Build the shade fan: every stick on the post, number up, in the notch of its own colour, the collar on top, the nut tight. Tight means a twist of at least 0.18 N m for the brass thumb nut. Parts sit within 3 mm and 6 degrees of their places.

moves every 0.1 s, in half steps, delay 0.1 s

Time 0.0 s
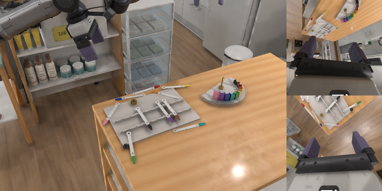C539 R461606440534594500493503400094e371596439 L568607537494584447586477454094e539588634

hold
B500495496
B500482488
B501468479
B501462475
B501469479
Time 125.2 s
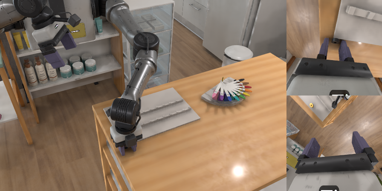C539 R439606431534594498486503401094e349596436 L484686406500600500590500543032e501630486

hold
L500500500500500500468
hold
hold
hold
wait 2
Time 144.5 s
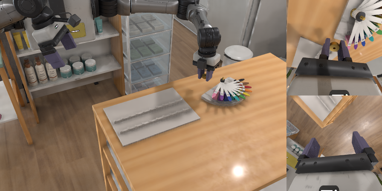C539 R439606431534594498486503401094e349596436 L567665486505600496584493446025e551622568

L595494523504424510500
L560506514502450504500
L530516507500474500500
L510518502
L502514500
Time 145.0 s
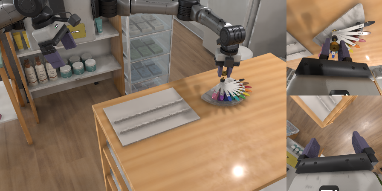C539 R439606431534594498486503401094e349596436 L584666490500600500600500493025e551622565

L500508498
hold
L500502500
hold
hold
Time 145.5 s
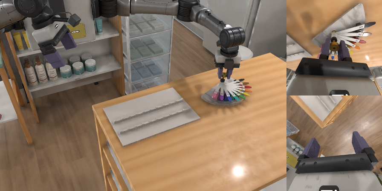C539 R439606431534594498486503401094e349596436 L584667490500600500600500493025e551623565

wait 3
L500502500
L500504500502498500500
L498504500
L498502498500500500500
L498502498
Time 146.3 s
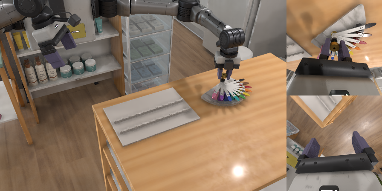C539 R439606431534594498486503401094e349596436 L584668490500600500600500493025e551623565

hold
L500502498
L502502498
L502502500
hold
L500502502
hold
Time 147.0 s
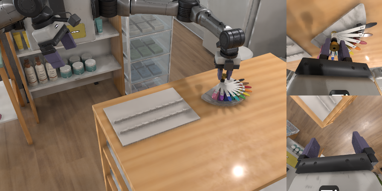C539 R439606431534594498486503401094e349596436 L584668490500600500600500493025e551623565

L500504502
L500506500
L500508500
L500508498
L500506500
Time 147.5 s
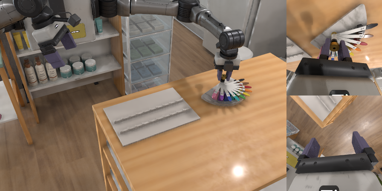C539 R439606431534594498486503401094e349596436 L584670490500600500600500493025e551624565

hold
L500504500
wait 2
L500504500500522500500
L500504500500550500500
L500504500500582500500
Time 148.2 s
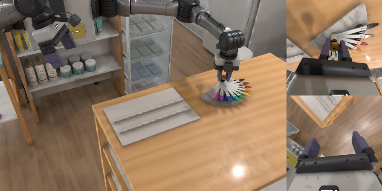C539 R439606431534594498486503401094e349596436 L584670490500600500599500488025e551624565

L500504500500604500500
L500504500500616500500e500498500
L500504500500618500500
L500504500500618500500
L500504500500618500500
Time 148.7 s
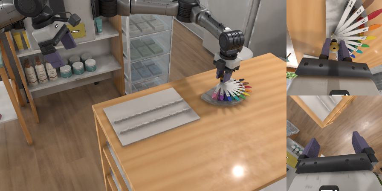C539 R439606431534594498486503401094e349596436 L584670490500600500561500421025e551624565

L500504498500618500500e500494500
L500504498500618500500
L500502498500620500500
L500502500500618500500
L500502498500618500500
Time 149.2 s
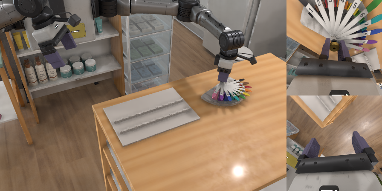C539 R439606431534594498486503401094e349596436 L584670490500600500451500413025e551623565

L500502498500618500500
L500502498500618500500
L500502498500618500500e500492500
L500502498500618500500
L500502498500618500500
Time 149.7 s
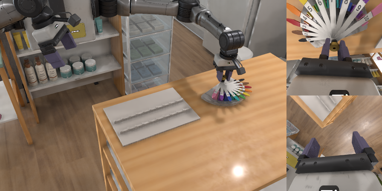C539 R439606431534594498486503401094e349596436 L584670490500600500400500500025e551623565

L500502498500618500500
L500502498500618500500
L500502498500618500500
L500502498500618500500
L500502498500618500500
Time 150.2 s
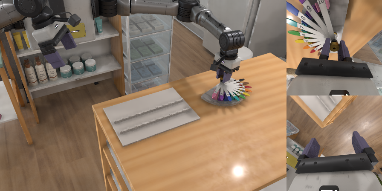C539 R439606431534594498486503401094e349596436 L584670490500600500442500582025e551623565

L500502498500618500500e500494500
L500502500500618500500
L500502500500614500500
L500502500500594500500
L500502500500568500500
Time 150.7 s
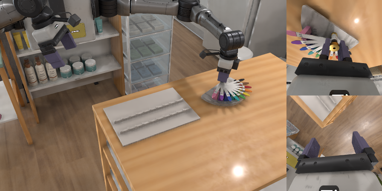C539 R439606431534594498486503401094e349596436 L584670490500600500552500585025e551623565

L500502500500536500500
hold
L500502500500502500500
hold
hold
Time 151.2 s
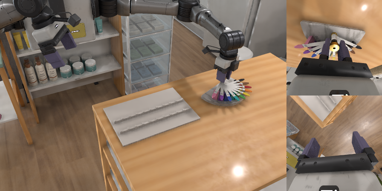C539 R439606431534594498486503401094e349596436 L584670490500600500576500565025e551623565

L500502500500500500514
L500502500500500500507
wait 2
L500500500500496500500
L500500500500476500500
L500500500500452500500
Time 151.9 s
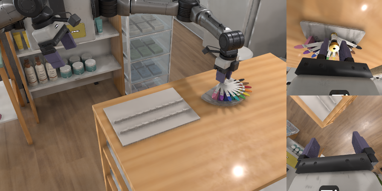C539 R439606431534594498486503401094e349596436 L584671490500600500576500565032e551623565

L500500498500422500500
L500500498500398500500e500494500
L500500500500386500500
L500498500500382500500
L498500500500384500500
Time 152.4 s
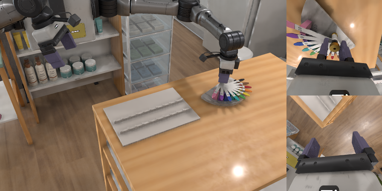C539 R439606431534594498486503401094e349596436 L584671490500600500523500597032e551623565

L498500500500384500500
L500500500500382500500
L502500500500382500500
L500500500500384500500e502496496
L500500500500384500500
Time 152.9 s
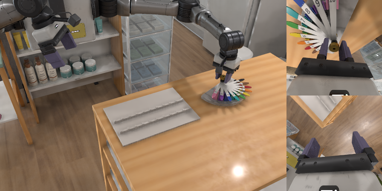C539 R439606431534594498486503401094e349596436 L584671490500600500419500559032e551624565

L500498500500384500500
L500500500500382500500
L500500500500382500500
L500500500500384500500
L500500500500384500500e500498500
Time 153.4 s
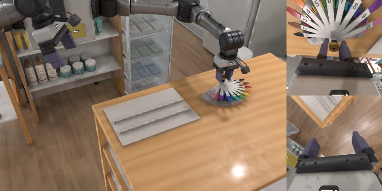C539 R439606431534594498486503401094e349596436 L584670490500600500405500469032e551624565

L500500500500384500500
L500498500500382500500
L500502500500382500500
L500500500500384500500e500498500
L500500500500384500500
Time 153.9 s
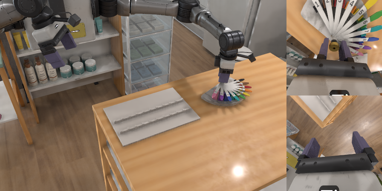C539 R439606431534594498486503401094e349596436 L584671490500600500492500400032e551624565

L500498500500384500500
L500500500500384500500
L500500500500384500500e500494502
L500500500500388500500
L500498500500406500500
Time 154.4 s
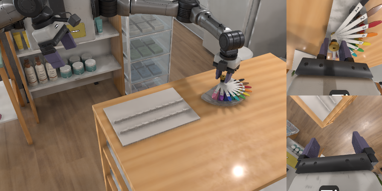C539 R439606431534594498486503401094e349596436 L584671490500600500583500444032e551624564

L500500500500432500468
L500500500500464500500
hold
hold
hold
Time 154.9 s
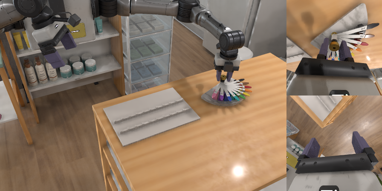C539 R439606431534594498486503401094e349596436 L584670490500600500600500492029e551624564

hold
L500502500500504500500
L500502500500522500500
L500502500500548500500
L500502500500580500500
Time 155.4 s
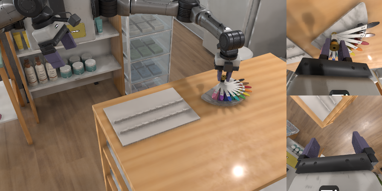C539 R439606431534594498486503401094e349596436 L584670490500600500599500486025e551624564

L500502500500602500500
L500502500500614500500
L500502500500618500500e500494502
L500502500500620500500
L500502500500618500500
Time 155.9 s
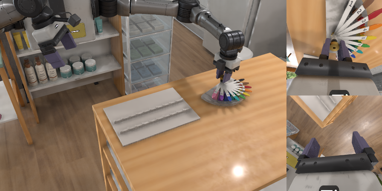C539 R439606431534594498486503401094e349596436 L584670490500600500561500421025e551624565

L500502500500618500500
L500502500500616500500
L500502498500618500500
L500502498500618500500
L500502498500616502500e500494498
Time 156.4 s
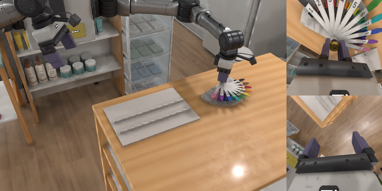C539 R439606431534594498486503401094e349596436 L584670490500600500450500413025e551624565

L500502498500616502500
L500502498500618500500
L500502498498618500500
L500502498498618500500
L500502498500616500500
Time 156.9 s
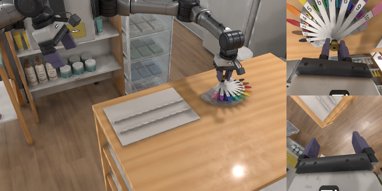C539 R439606431534594498486503401094e349596436 L584670490500600500400500501025e551623565

L500502498500616500500e500494500
L500502498500616500500
L498502498500618500500
L498502498500618500500
L498502498500618500500
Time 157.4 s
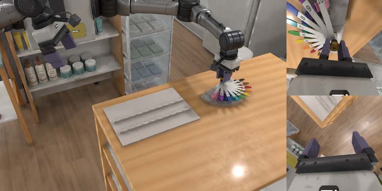C539 R439606431534594498486503401094e349596436 L584670490500600500452500588025e551623565

L498502498500618500500
L498502498500618500500
L498502498500612502500e500496498
L498502500500592502500
L498502500500568500500
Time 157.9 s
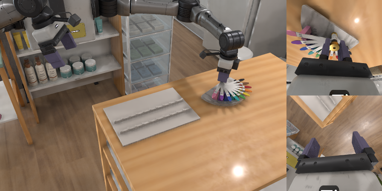C539 R439606431534594498486503401094e349596436 L584670490500600500552500585025e551623565

L498502500500536500500
hold
L498502500500502500500
hold
hold
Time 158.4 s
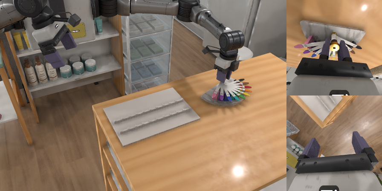C539 R439606431534594498486503401094e349596436 L584670490500600500576500565025e551623565

L498502500500500500515
L498502500500500500507
hold
L500500500
L502498500500494500500
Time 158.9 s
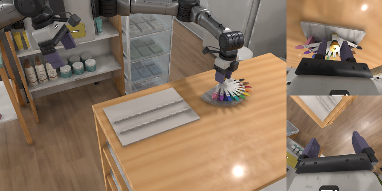C539 R439606431534594498486503401094e349596436 L584671490500600500577500564035e551623565

L502498500500476500500
L500500500500452500500
L500500500500422500500
L500500500500398500500
L500500500500386500500e500494502
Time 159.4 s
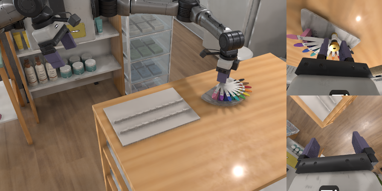C539 R439606431534594498486503401094e349596436 L584671490500600500551500586032e551623565

L500500500500384500500
L500498500500382500500
L500500500500382500500
L500502500500384500500
L500502500500384500500
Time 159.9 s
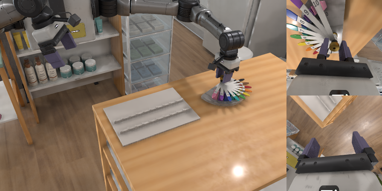C539 R439606431534594498486503401094e349596436 L584671490500600500442500581032e551623565

L500500500500384500500
L500500500500382500500e502496496
L500500500500384500500
L500498500500382500500
L500500500500382500500
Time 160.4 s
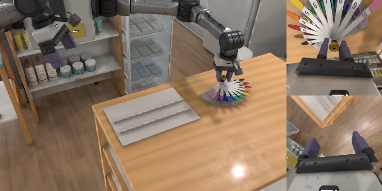C539 R439606431534594498486503401094e349596436 L584671490500600500400500500032e551623565

L500500500500384500500
L500500500500384500500
L500500500500384500500e500498500
L500500500500382500500
L500500500500382500500
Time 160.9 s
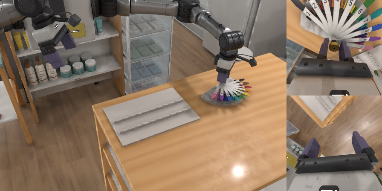C539 R439606431534594498486503401094e349596436 L584671490500600500460500408032e551624565

L500502500500382500500
L500500500500384500500e500498500
L500498500500384500500
L500498500500384500500
L500502500500382500500
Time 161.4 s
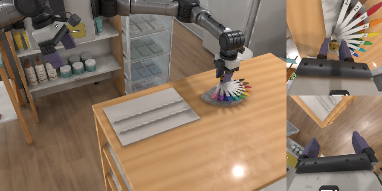C539 R439606431534594498486503401094e349596436 L584670490500600500561500421032e551624564

L500500500500388500500e500494502
L500500500500408500500
L500498500500434498468
L500500500500464500500
L500500500
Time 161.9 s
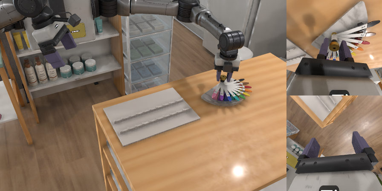C539 R439606431534594498486503401094e349596436 L584671490500600500599500490032e551623564

L500500500500498500500
hold
hold
L500500500500504500500
L500500500500522500500
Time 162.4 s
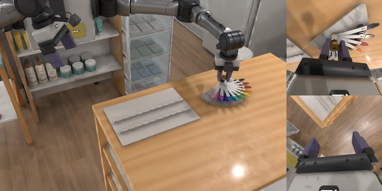C539 R439606431534594498486503401094e349596436 L584671490500600500600500492025e551623564

L500500500500548500500
L500502500500578500500
L500502500500602500500
L500502500500614500500
L500502500500618500500
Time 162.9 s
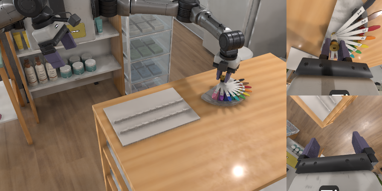C539 R439606431534594498486503401094e349596436 L584671490500600500576500435025e551624565

L500502500500618500500e500494502
L500502500500618500500
L500502500500616500500
L500502500500616500500
L500502498500618502500
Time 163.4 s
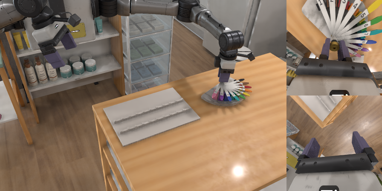C539 R439606431534594498486503401094e349596436 L584671490500600500480500402025e551623565

L500502498500618502500
L500502498500616500500
L500502498500616500500e500494500
L500502498500618500500
L500502498498618500500
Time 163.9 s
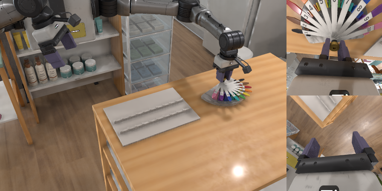C539 R439606431534594498486503401094e349596436 L584671490500600500405500470025e551623565

L500502498498618500500
L500502498500616500500
L500502498500616500500
L500500498500618500500e500496500
L500500498500618500500
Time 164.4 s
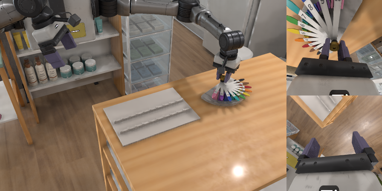C539 R439606431534594498486503401094e349596436 L584671490500600500427500568025e551624565

L500502498500618500500
L498502498500618500500
L498502498500618500500
L498500498500618500500e500496500
L498500500500612500500
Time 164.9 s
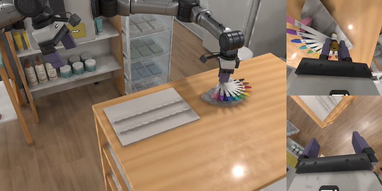C539 R439606431534594498486503401094e349596436 L584671490500600500514500599025e551623565

L498500500500592500500
L498500500500566500500
L498500500500536500500
L498500500500514500500
hold
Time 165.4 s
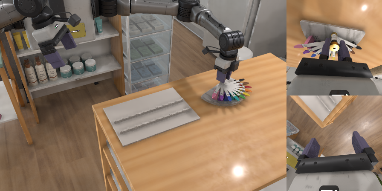C539 R439606431534594498486503401094e349596436 L584671490500600500576500565025e551623565

hold
L500500500500498500515
L500500500500498500507
hold
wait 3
L500500500500496500500
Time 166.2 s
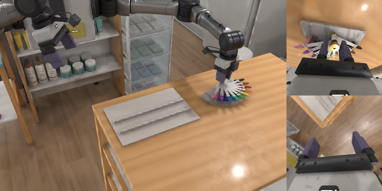C539 R439606431534594498486503401094e349596436 L584671490500600500576500565032e551623565

L500500500500478500500
L500500500500454500500
L500500500500422500500
L500500500500398500500e502496496
L500502500500386500500
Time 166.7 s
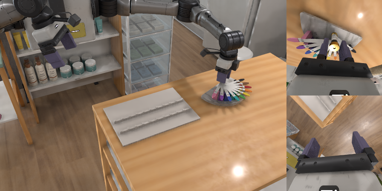C539 R439606431534594498486503401094e349596436 L584671490500600500552500586032e551623565

L500500500500382500500
L498500500500382502500
L500500500500384500500
L500500500500384500500e500494502
L500500500500382500500
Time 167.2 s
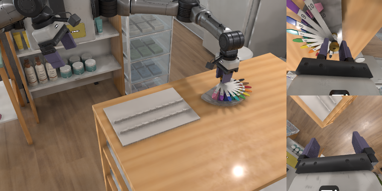C539 R439606431534594498486503401094e349596436 L584671490500600500451500587032e551624565

L500498500500382500500
L500500500500384500500
L500502500500384500500
L500500500500382500500
L500500500500382500500
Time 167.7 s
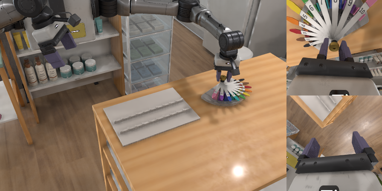C539 R439606431534594498486503401094e349596436 L584671490500600500400500500032e551623565

L500500500500384500500e500498500
L500500500500384500500
L500498500500382500500
L500500500500382500500
L500502500500384500500e500496500
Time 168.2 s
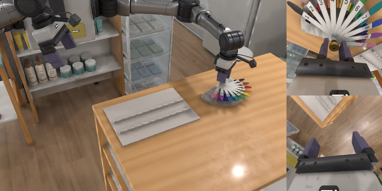C539 R439606431534594498486503401094e349596436 L584671490500600500451500413032e551624565

L500500500500384500500
L500498500500384500500
L500500500500384500500
L500502500500384500500
L500500500500382500500
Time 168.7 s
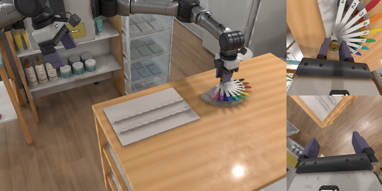C539 R439606431534594498486503401094e349596436 L584671490500600500552500415032e551624564

L500500500500386500500e500496502
L500500500500408500500
L500500500500434498468
L500500500500464498500
hold
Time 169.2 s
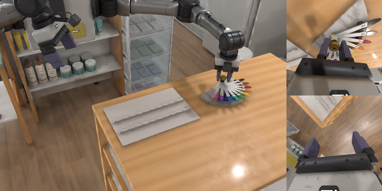C539 R439606431534594498486503401094e349596436 L584671490500600500599500486032e551624565

L500500500500498500500
hold
hold
L500500500500504500500
L500500500500524502500
